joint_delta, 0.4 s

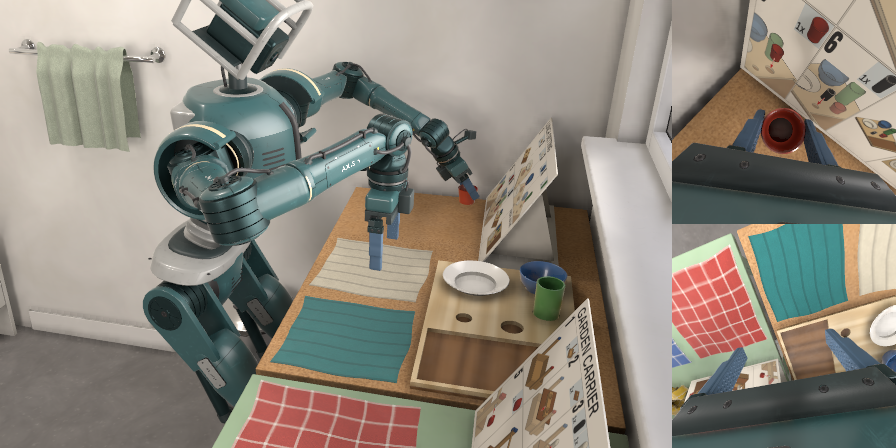R joints 108 54 -91 113 106 -98 60, 404 -219 1027, 0 0 -100, 0 100 0, 110. L joints 77 85 -97 106 -129 54 67, 465 508 841, 48 28 -83, 51 -86 0, 52. Torso joints 348. Base. Camera 657 -1284 1616, -28 85 -45, 95 31 0

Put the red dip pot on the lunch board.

L523410521576476606567490 B500500500
